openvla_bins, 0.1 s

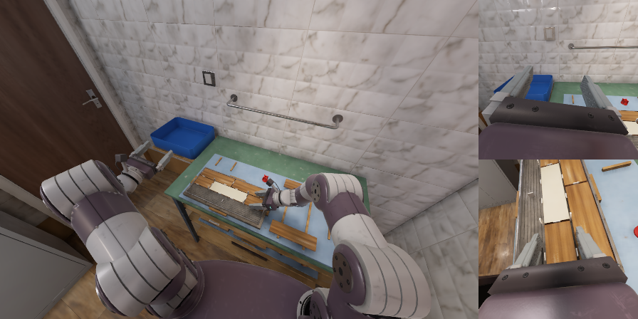R 79 200 789, -71 21 67, 42 -63 65, 67. L -326 -40 648, 34 -71 62, 92 37 -8, 94. Base. Camera 757, 0 -72 -70

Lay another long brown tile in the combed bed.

128 123 123 128 128 128 196 128 128 128 128 128 128 255 128 128 128
